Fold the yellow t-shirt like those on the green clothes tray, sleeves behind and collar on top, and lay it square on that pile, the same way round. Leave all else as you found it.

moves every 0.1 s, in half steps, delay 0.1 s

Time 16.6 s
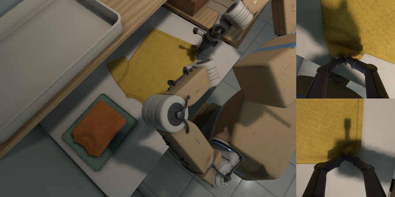C569 R553700393479597513552500585000t500491644i500507644e612610408 L530694329495600500514501599000t500509643i500493644e506608283

R491484504498500499500 L478470512501514504500
R491484504 L478470512500514506500
R491486504 L475472514500514506500
R490486506501500498500 L475472514500514506500
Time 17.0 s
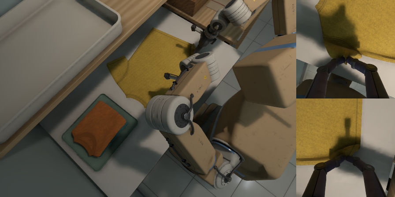C569 R551697394479597512553500585000t500491644i500507644e612610408 L525688332492600501524501597000t500509643i500493644e510605281

R490486506 L475472514501516504500
R490486506 L473474513500516506500
R488486505500500500500 L473478515500516506500
R488488505 L473480515500516506500
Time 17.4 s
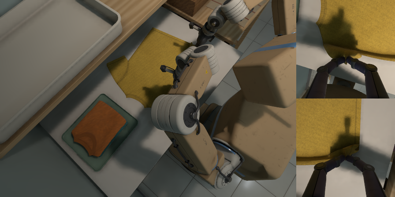C569 R549694396480597513552500585000t500491644i500507644e611609407 L519683336488599502535502594000t500509643i500493644e513602281

R488490505 L473484515500516506500
R490492506501500498500 L473486515500516506500
R490492506 L473488515500518506500
R491494504 L473492515500518506500
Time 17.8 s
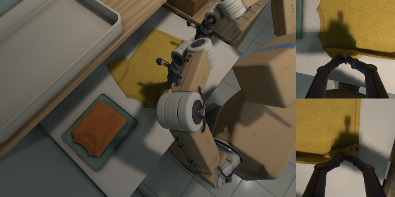C569 R546692398481597512552499585000t500491644i500507644e609609406 L513680340484599503546504588000t500509643i500493644e516601282

R488496505498500499500 L473496515500516506500
R488498505 L473500513500516506500
R490500506 L473504513500516506500
R491500504 L475506514502516507500
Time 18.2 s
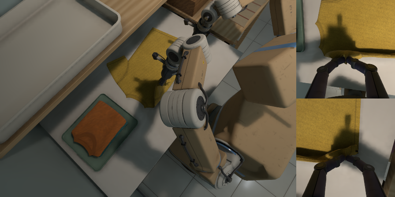C569 R544692399482598511552500585000t500491644i500507644e608610406 L506680343481598505557507582000t500509643i500493644e517602284

R489500503501500498500 L475508514502516507500
R488502505 L475510514501516504500
R490504506 L474512511501514504500
R493504504 L476514512501514504500
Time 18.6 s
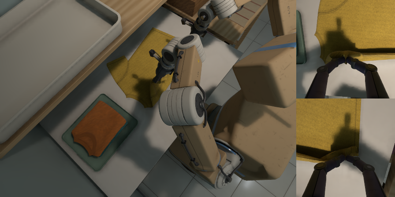C569 R541693401483598511552499585000t500491644i500507644e605611405 L501682347478597508566509575000t500509643i500493644e516604286

R493504504500502500500 L478516510501512504500
R493506504 L480516511500512506500
R491506502498500499500 L480516511500512506500
R493506502 L483516510501512504500
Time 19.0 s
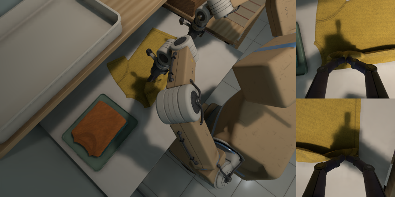C569 R539695402483598511553500585000t500491644i500507644e603612405 L496686350475596510573512568000t500509643i500493644e514606288

R493506502 L483518508501512502500
R493504502 L483516508501510504500
R495504503501500498500 L486514506501508504500
R496504501 L488512505501508502500
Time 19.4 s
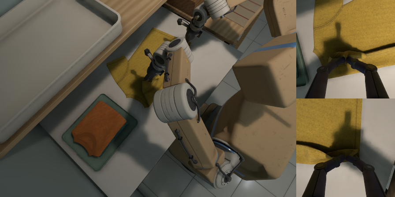C569 R538696403483598510553500585000t500491644i500507644e602613405 L492690352474596512577513563000t500509643i500493644e513608289

R496504501 L489510503501508502500
L491510504499506502500
R500500500
R501498498
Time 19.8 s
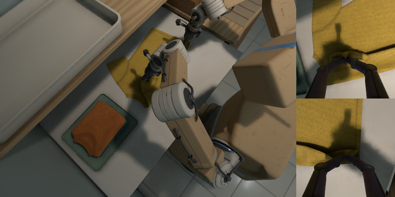C569 R537698404484598510553500585000t500491644i500507644e600614405 L489693354473595513580515558000t500509643i500493644e512610291

hold
hold
L499498498
hold
R501496496
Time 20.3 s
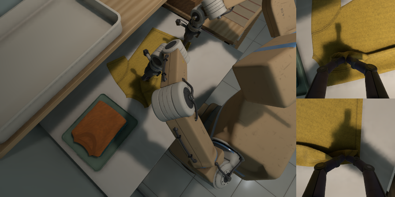C569 R537698404484598510553500585000t500491644i500507644e600614405 L489693354473595513580515558000t500509643i500493644e512610290

R501494496
hold
hold
hold
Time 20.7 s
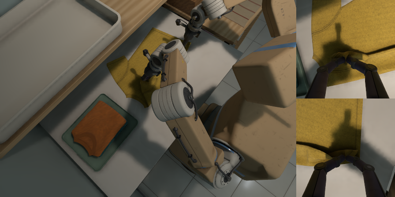C569 R537697403484598510553500585000t500491644i500507644e600614405 L489693354473595513580515558000t500509643i500493644e512610290

R503498497 L504498495
L506498493499502498500
R505498495498500499500 L509496490497502495500
R505498495499500498500 L509498490498502493500
R505498495499500498500 L509500490498502493500
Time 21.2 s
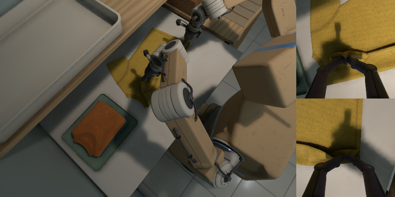C569 R537698403485598509553500585000t500491644i500507644e601614405 L490693353475596512581514557000t500509643i500493644e511609290

R504498495499500498500 L510502488498502493500
R505498495499500498500 L509502490496504493500
R505500495499500498500 L509502490496504493500
R504500495499500498500 L507504491496502491500
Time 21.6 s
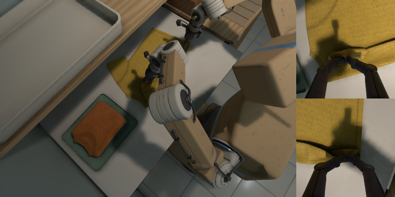C569 R538698402486599509553500585000t500491644i500507644e600614405 L492694351480597511583511555000t500509643i500493644e510610289

R503500497499500498500 L504506493496502491500
R503502497499500498500 L504506493496502493500
R503502497 L504508495496502493500
R501502496499500498500 L501508496496502493500
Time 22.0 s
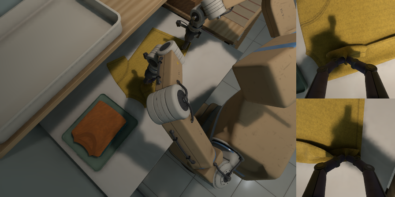C569 R538699402488599507553500585000t500491644i500507644e600614405 L493696350487599508584507554000t500509643i500493644e508611289

L499506498497502495500
R501500498 L501506498499502496500
R501500498 L501504498499502498500
R501500498
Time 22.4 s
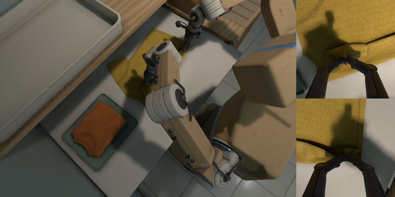C569 R538699402489599507553500585000t500491644i500507644e599615405 L493698350491599506585505552000t500509643i500493644e507613290

hold
hold
R501496498 L503490497501498498500
R501494498 L504482495502494499500
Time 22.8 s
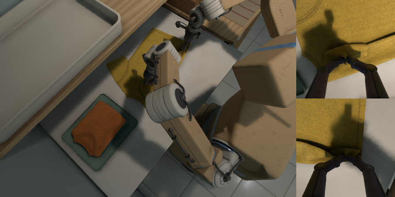C569 R538700402489599507553500585000t500491644i500507644e599615405 L493697350491599506585505552000t500509643i500493644e508613290

R503492497 L504476493502492501500
R503490497 L507472491502490501500
R503490497 L509468492500488500500
R504488495 L511466491500488500500
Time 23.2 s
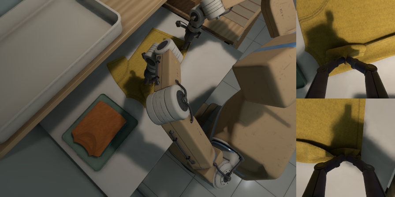C569 R539698402489599507553500585000t500491644i500507644e599614405 L494692349491599506581504559000t500509643i500493644e509610288

R505488495 L513466489502486499500
R507488496501500502500 L516466486502484499500
R508488494 L519466485502484501500
R509490492 L523468486502484501500e516482488
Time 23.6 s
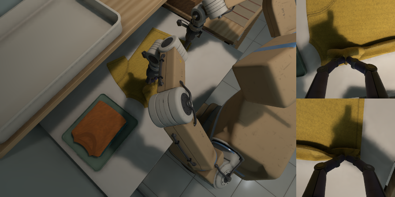C569 R540696401488599507553500585000t500491644i500507644e601613405 L498685346490599507574503567000t500509643i500493644e511606285

R507490491 L523472484502482499500
R509490492 L526474482502482499500
R511490491501500502500 L528476483502482499500
R511490491 L530480483502482499500
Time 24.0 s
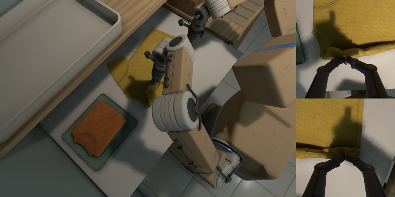C569 R541695399487599508553500585000t500491644i500507644e603612405 L503680343490599507564501576000t500509643i500493644e512603281

R510492493 L532482484502482501500
R510494493e505494495 L532486484500482500500
R511494491 L530492483501484498500
R511494491502500501500 L530494483502484499500
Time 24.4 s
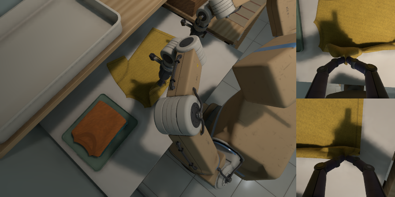C569 R543694398487599508553500585000t500491644i500507644e605610404 L509677340489599507554500584000t500508643i500493644e513601279

R510496493 L527496485502486499500
R510498493499500502500 L525500486502486499500
R508498494 L522502488500488500500
R508496494 L519502491500490500500
